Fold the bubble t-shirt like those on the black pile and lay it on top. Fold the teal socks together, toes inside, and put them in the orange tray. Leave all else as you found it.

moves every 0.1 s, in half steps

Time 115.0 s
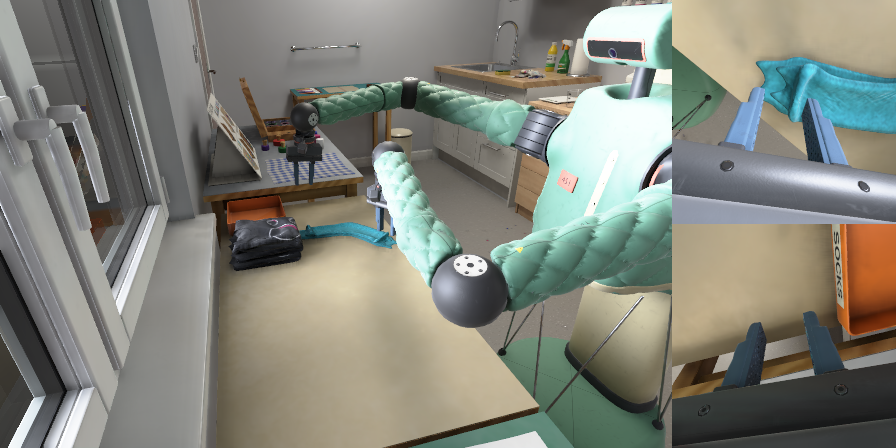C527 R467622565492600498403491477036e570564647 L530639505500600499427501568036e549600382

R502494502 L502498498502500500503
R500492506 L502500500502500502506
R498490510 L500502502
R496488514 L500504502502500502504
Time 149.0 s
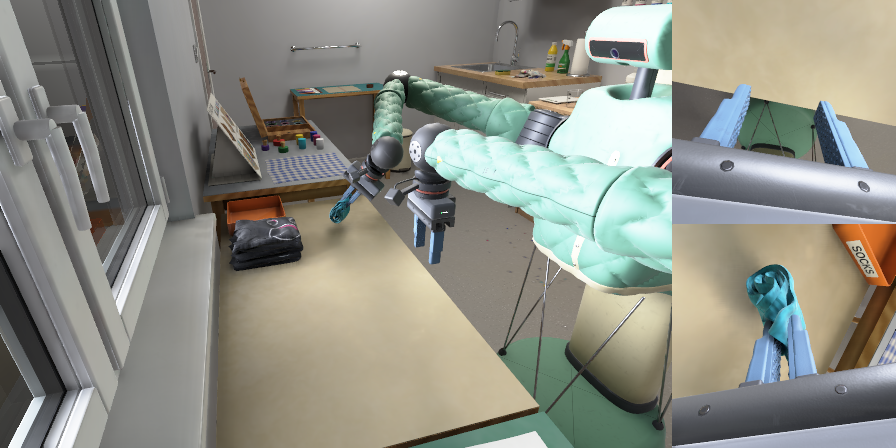C527 R498625531444579527429438534008e558557636 L540610426500600500477500597059e599550315

R452464538502490502500e528498526
R450466538500490500500e528498524
R450470538500488500500
R452476534500490500500
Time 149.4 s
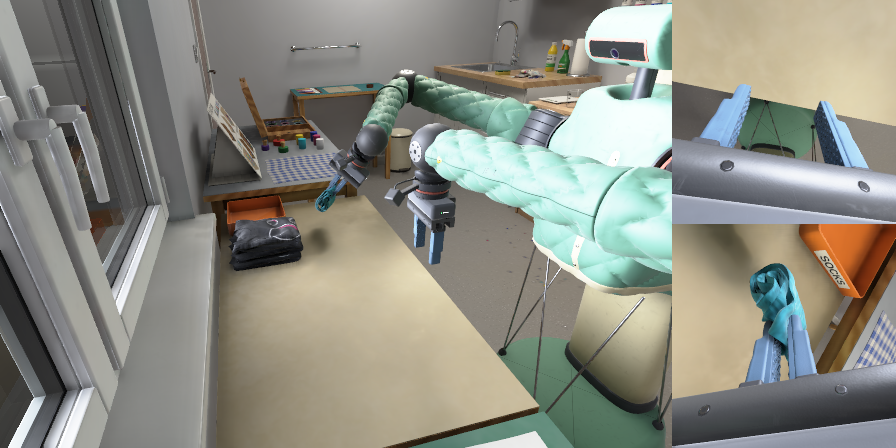C527 R488619539443579523427439529008e565558642 L540610426500600500477500597059e599550315

R450480530500490502500
R450486526500490502500
R448490524502488502500
R444492524502488502500
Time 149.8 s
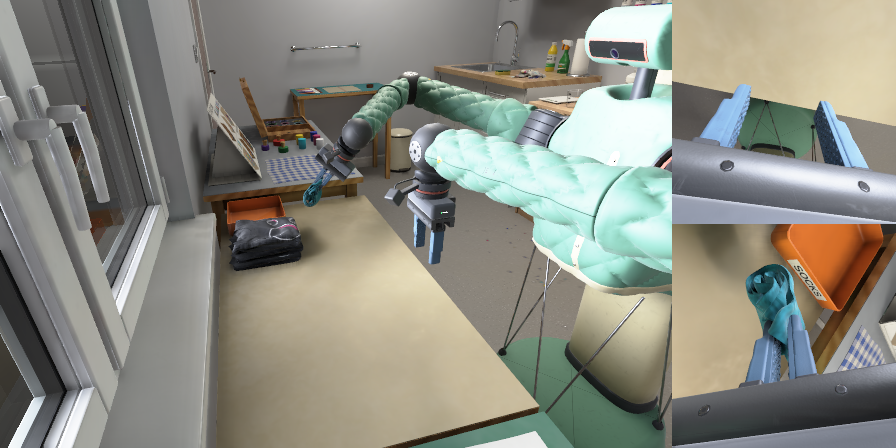C527 R477617545441579518425438523008e569560645 L540610426500600500477500597059e599550315

R440492524500488500500e494498494
R438494522500488500500e492498494
R434492520500488502500e488496490
R434494518500488502500
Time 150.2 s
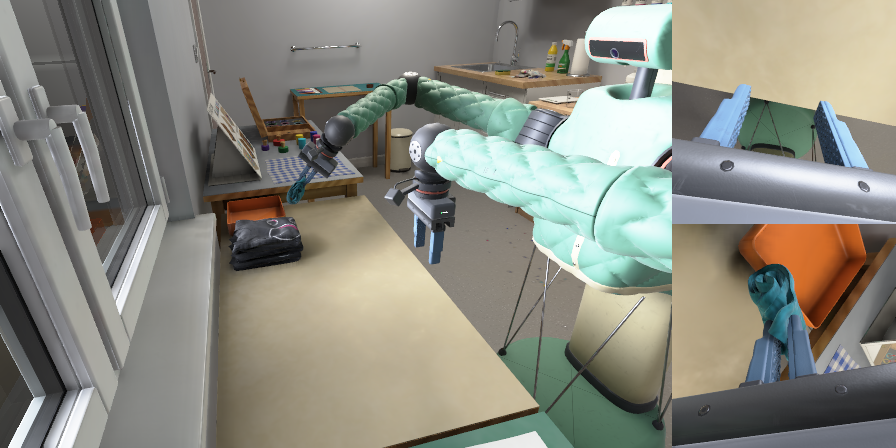C527 R464616550440579513423438517008e569559645 L540610426500600500477500597059e599550315

R434492516500490502500
R436494514502490500500
R440494512502488500500
R444494506500486502500
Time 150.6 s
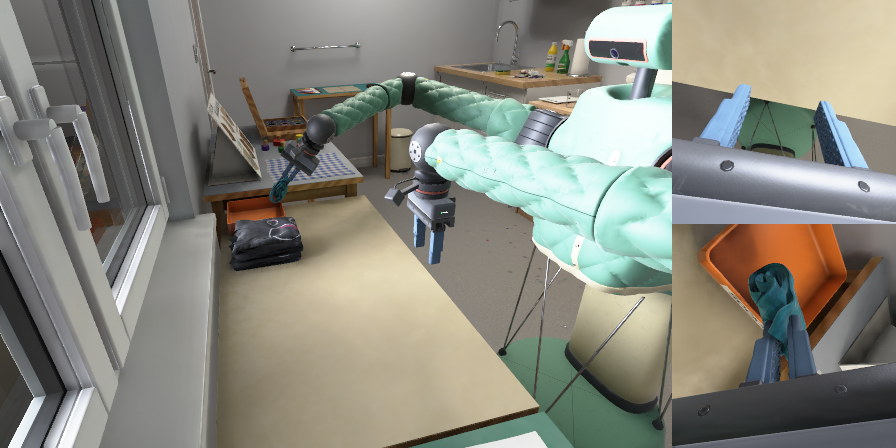C527 R450616553439579509422439511008e566559643 L540610426500600500477500597059e599550315

R448494502500488502500e474496478
R452496498500490502500e470488472
R454498494502492500500e466494470
R456500494500494500500e466500470
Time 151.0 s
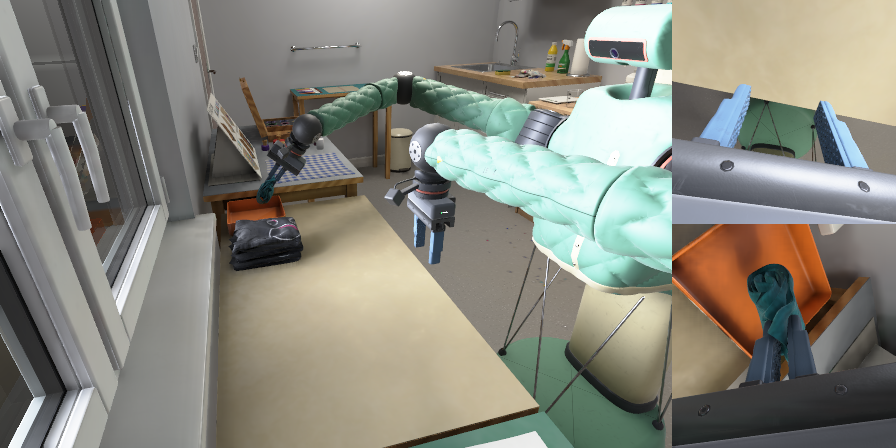C527 R439616553438579505422438506008e562558640 L540610426500600500477500597059e600550315

R454502492500494500500e466496468
R458504494500494502500e466500468
R460504492502494502500
R464506492502494500500
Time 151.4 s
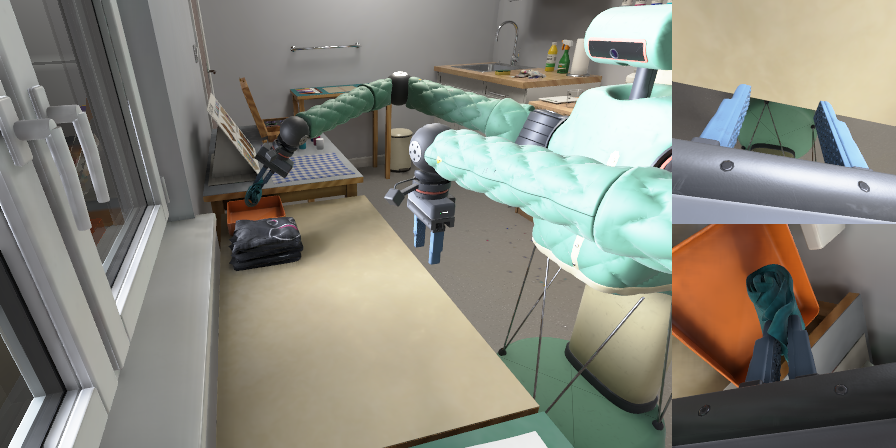C527 R430618551438579502421438502008e557558635 L540610426500600500477500597059e599550315

R468508492500494500500
R476510494500494502500
R484510498500494502500
R490512498
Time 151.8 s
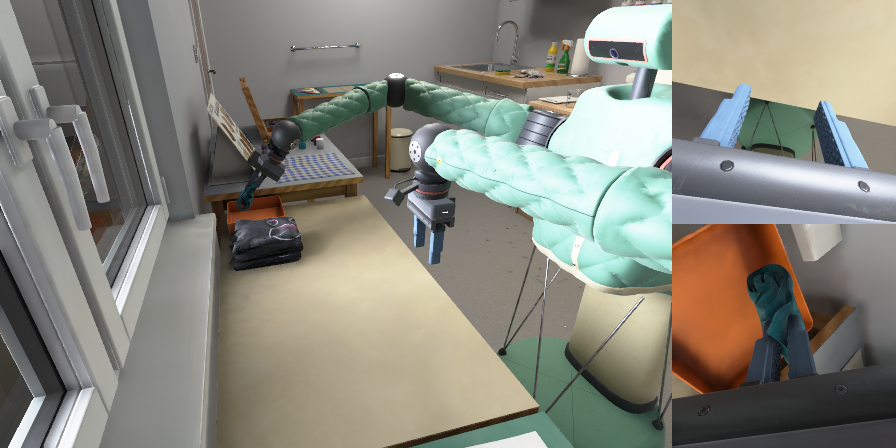C527 R424620550438578500422438499008e554559632 L540610426500600500477500597059e599550315

R496514498500498500500
R498520498
R498522498
R498526498e482504482
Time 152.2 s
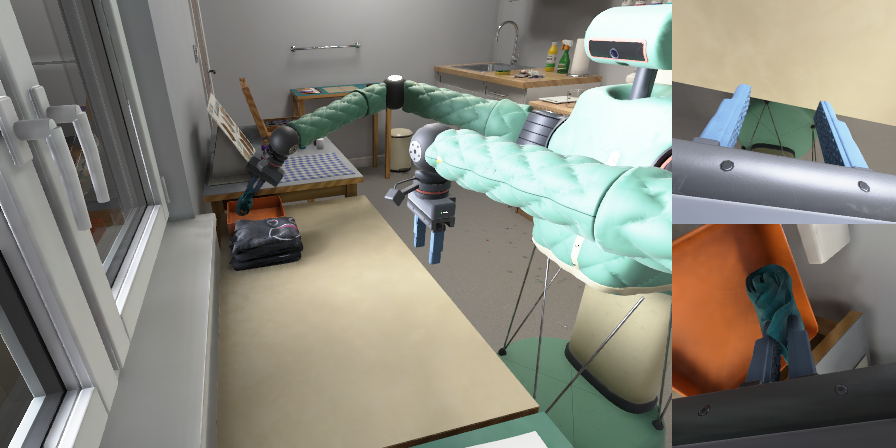C527 R423625550438578499422438499008e553561632 L540610426500600500477500597059e600550315

R498524498e484506484
R500524498502498500500e482512484
R502522498e484512486
R504518498
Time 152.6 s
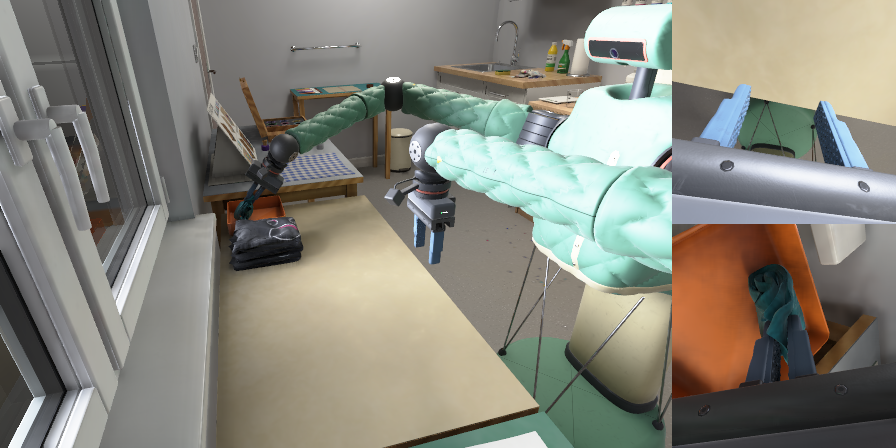C527 R422631550438579499421438498008e552562631 L540610426500600500477500597059e600550315

R506518498
R510518498
R512518500
R514518500
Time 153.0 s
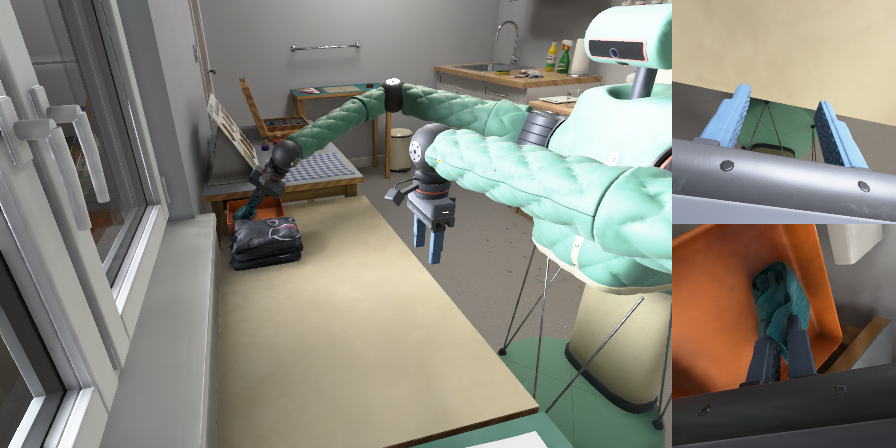C527 R424635550438579499421438498008e552563631 L540610426500600500477500597059e600550315

R516518500
R518516500
R516514500
R514512500500500500500
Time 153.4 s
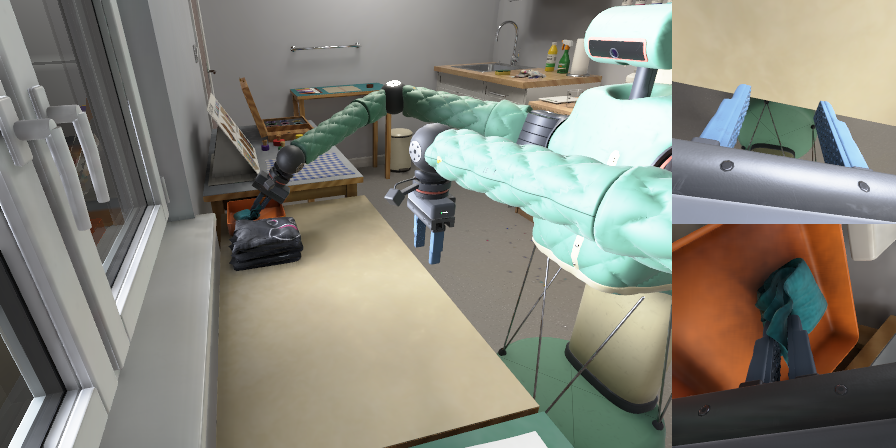C527 R426639550438579499421438498008e553565632 L540610426500600500477500597059e600550315

R512508500
R510504500
R508502500
hold
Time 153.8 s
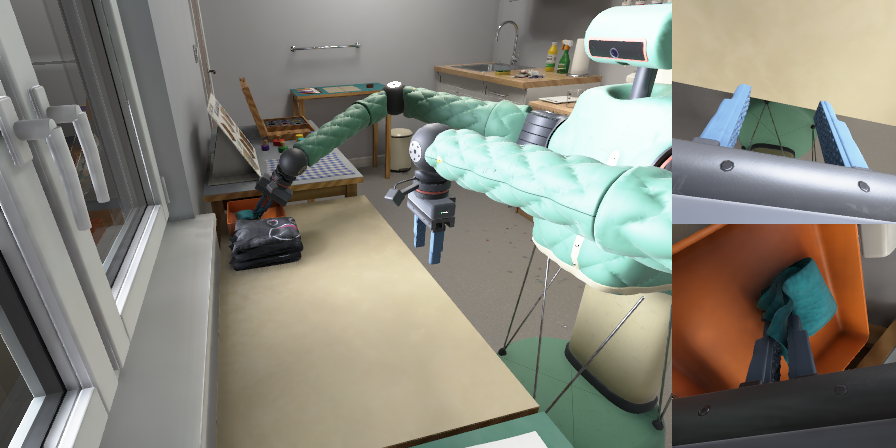C527 R428641551438579499421438499008e554566633 L540610426500600500477500597059e600550315

R504498498
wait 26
R502494500500500500510
R502492500500500500514
R502488500
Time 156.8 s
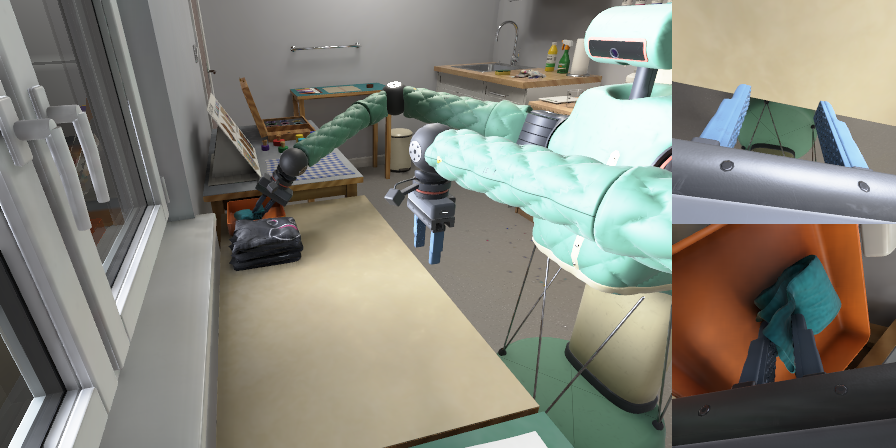C527 R428641551438579499421438499022e554566634 L540610426500600500477500597059e599550315

R502488498
R504488498
R504492498500500498500
R506492498
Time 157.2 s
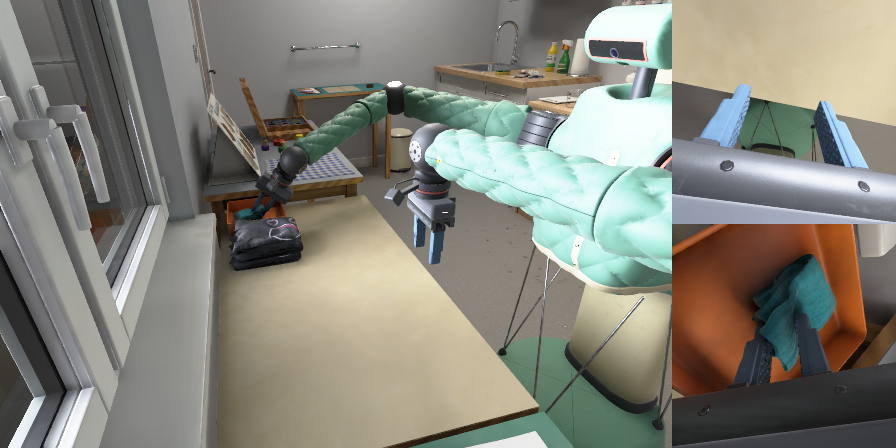C527 R429640551439579499421439499022e554566634 L540610426500600500477500597059e600550315

R506494498500500496500
R510494500500500490500e488492486
R514494500500500486500e484490482
R518494500502500484500e486492484
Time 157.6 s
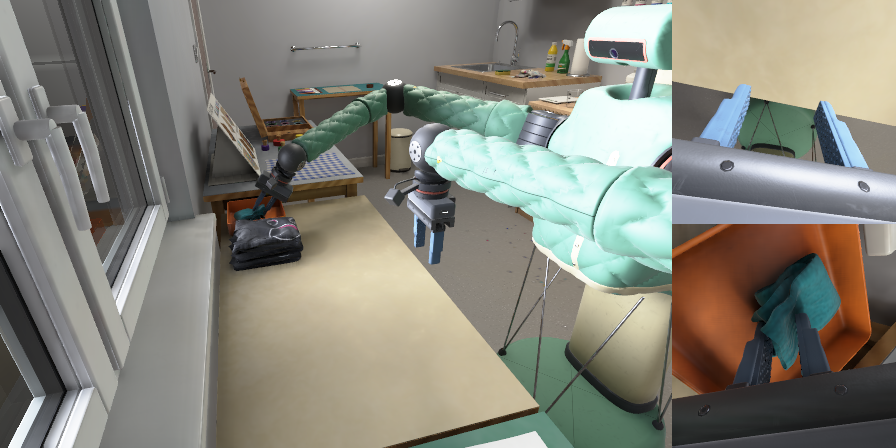C527 R430639551443582499418443499022e554564633 L540610426500600500477500597059e600550315

R522494500502500484500e488492486
R526494500500500484500
R526494500500500486500
R526496500500500488500
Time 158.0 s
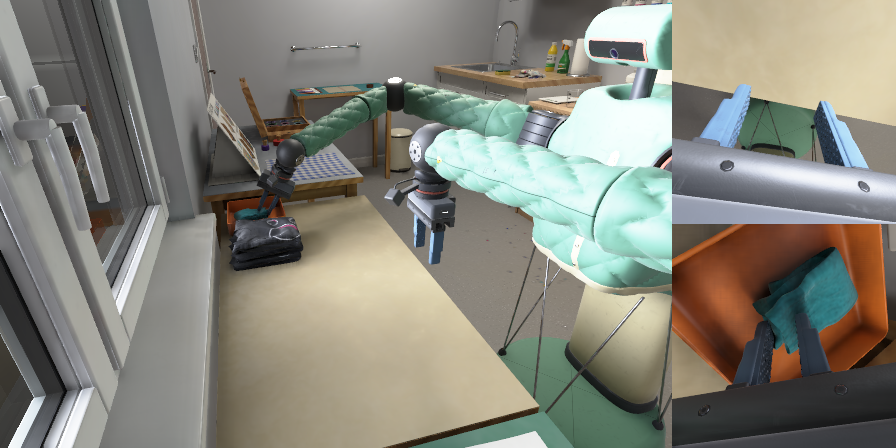C527 R435639551453588499412453498022e554562633 L540610426500600500477500597059e600550315

R524496498500500488500
R518496498500500488500
R512494500500500486500
R508488500500500486500
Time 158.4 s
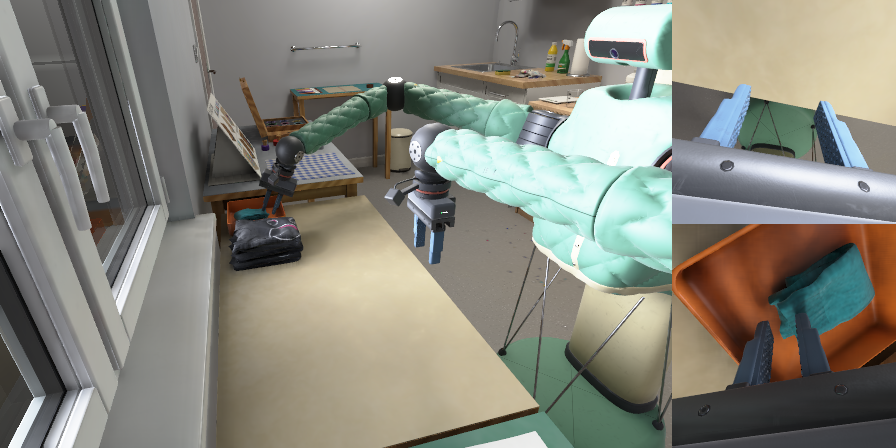C527 R438639551459591499409459498022e554562633 L540610426500600500477500597059e600550315

R506480498500502486504
R506472498502502488500
R504464500502504488500
R504458498500504486500e480482474
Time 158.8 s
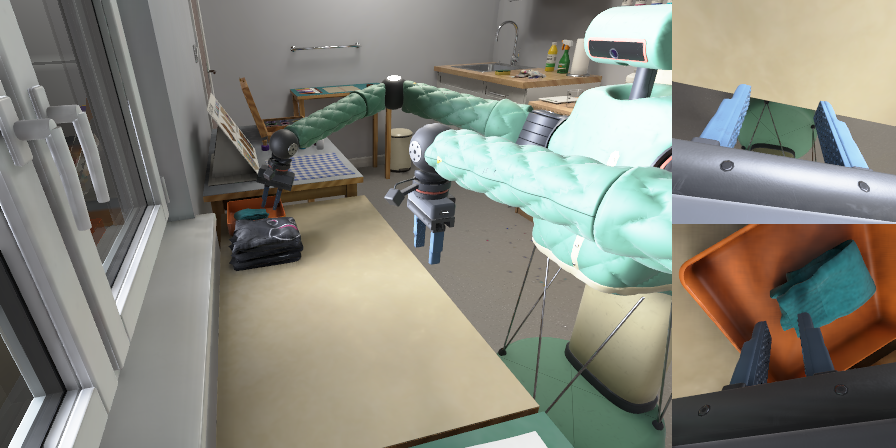C527 R439635551469595500405469500026e552560631 L540610426500600500477500597059e600550315

R502454498500502486504
R502456498500502488500
R504460500500502490505
R510462502500506490500
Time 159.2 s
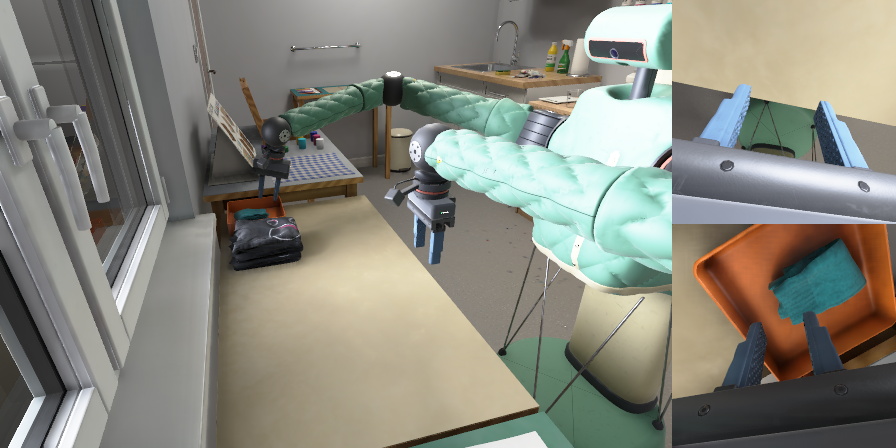C527 R439626551478598500402478502035e551556628 L540610426500600500477500597059e600550315

R518466506500510490506
R526468514498512492500
R536468520498514492505e510492508
R548466526498512492500e518490516
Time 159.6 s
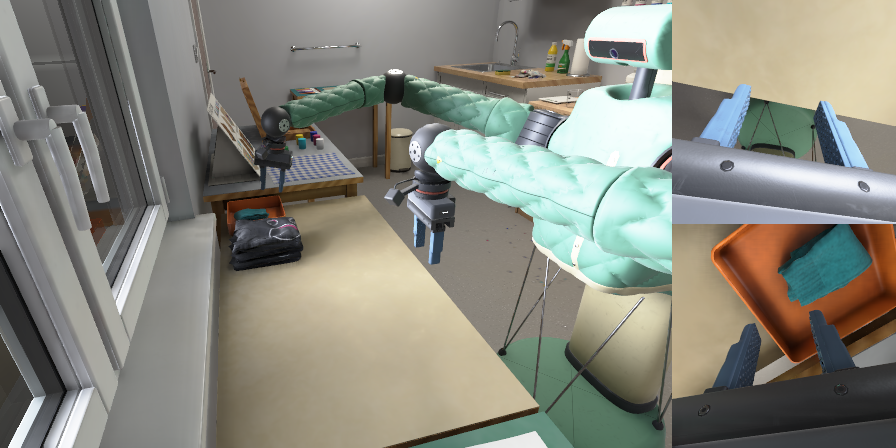C527 R444621554484599501402484510046e553555630 L540610426500600500477500597059e599550315

R554464528500512490506
R562464536500512490500
R566466538500512490505
R570468540498510492500
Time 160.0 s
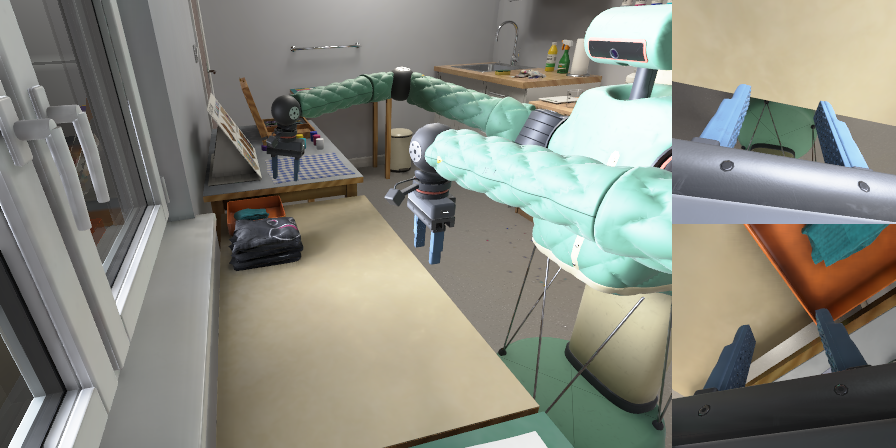C527 R455614560491600501402491518057e561554638 L540610426500600500477500597059e600550315

R570468538498510492506e540506536
R570470538498510492500e540504534
R566472536500508494506
R562476536500506494500
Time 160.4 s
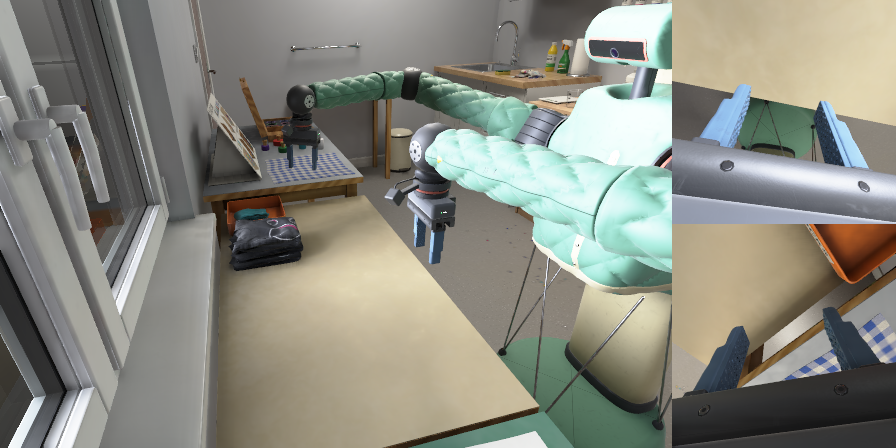C527 R469609568495600501403495524069e571556647 L540610426500600500477500597059e600550315

R558478532500506494505
R550480528500506494500
R542484522500504496506
R530486516500504498500
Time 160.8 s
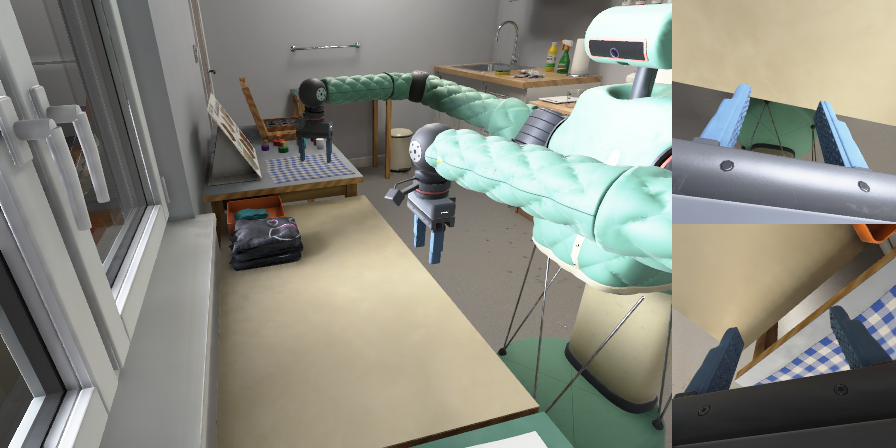C527 R479605575499600500404499528080e579560653 L540610426500600500477500597059e600550315

R520490510500502498500
R512494502
hold
hold
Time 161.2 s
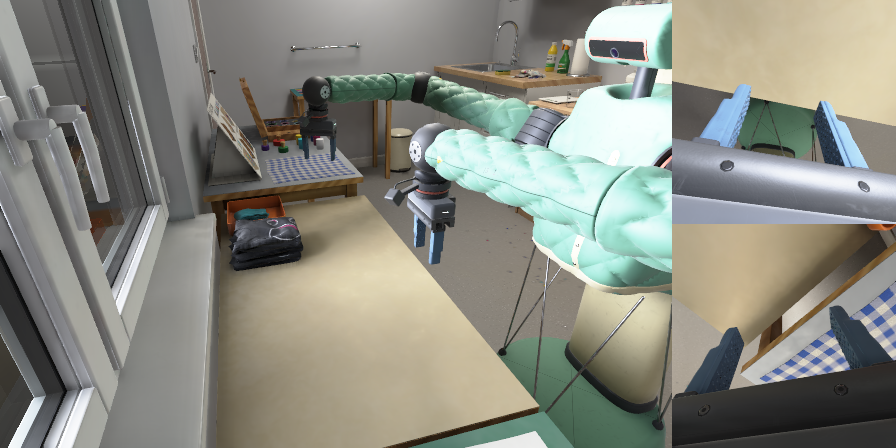C527 R482605576500600500404499529080e581561654 L540610426500600500477500597059e600550315

R502496500
hold
hold
hold
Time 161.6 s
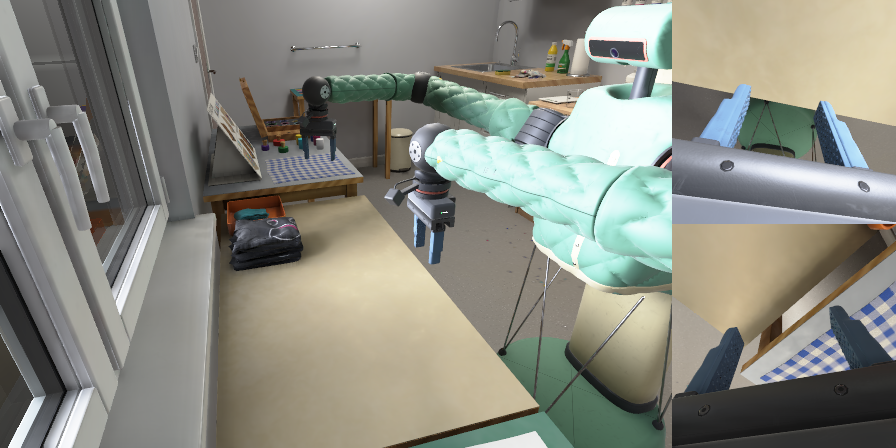C527 R482605576500600500404500529080e581561654 L540610426500600500477500597059e599550315

hold
hold
hold
hold
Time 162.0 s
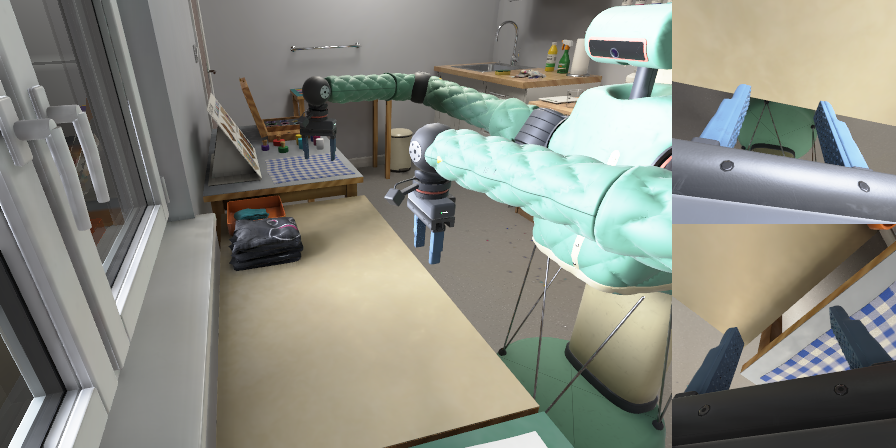C527 R482605576500600500404500529080e581561654 L540610426500600500477500597059e600550315

done
